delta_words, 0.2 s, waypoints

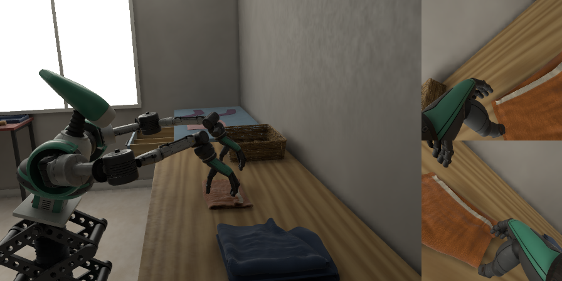R 13 543 1402, -14 99 -3, 98 15 10, 76, tips 15 1 125, 21 92 126, 4 92 125, -12 93 121, -28 94 107. L 64 527 1648, -14 99 -1, -99 -14 -9, 76, tips 15 -2 124, 21 -92 125, 4 -92 125, -13 -93 122, -28 -94 107. Base. Camera 1393, -1 24 97, 100 4 0

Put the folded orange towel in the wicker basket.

R left 11 down 13 near 3 close 1t500501500i500500500m500500500r500500500l500500500 L down 5 near 1 tipaway 0 close 1t500499500i500500500m500501500r500501500l501501500 B500500500
